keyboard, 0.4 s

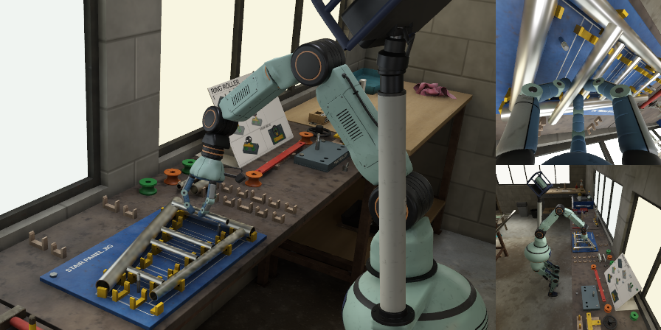R -78 797 1589, -17 94 -29, -51 -34 -79, 21, tips 0 -22 146, 15 8 145, -15 8 145. Base. Camera 1707, 3 38 92, 100 -7 0

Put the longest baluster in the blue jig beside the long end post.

> f14 s2 q1 x15
